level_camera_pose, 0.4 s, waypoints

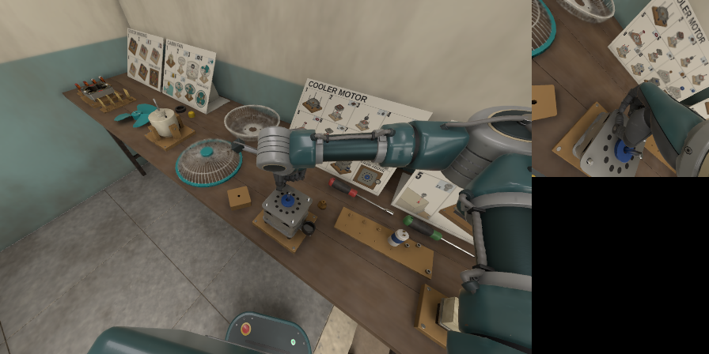R 55 443 341, 2 99 -14, 44 11 89, 0, tips 18 36 106, 19 57 109, 6 44 67, -10 42 60, -21 41 54. Base. Camera 560, 0 76 65, 100 0 0
R514611335502599486544511589000t500500500i500500500m500500500r500500500l500500500 B500500500

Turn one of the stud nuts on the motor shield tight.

R514608335502599486544511589008t500493500i499507499m500500503r500500502l500499502
